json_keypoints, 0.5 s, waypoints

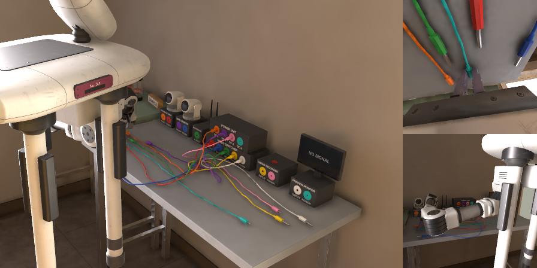R 688 305 868, 13 36 -92, -94 34 0, 12. Base. Camera -817 -965 1729, 80 45 -40, 51 -86 6
{"arm": {"points": [673.0, 261.7, 978.9, 703.2, 299.4, 867.9, 673.2, 310.0, 867.9]}, "base": [0.0, 0.0, 0.000]}

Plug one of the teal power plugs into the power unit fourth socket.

{"arm": {"points": [676.6, 258.5, 1014.2, 704.4, 296.1, 903.2, 686.2, 304.3, 903.2]}, "base": [-0.2, 0.2, 0.000]}
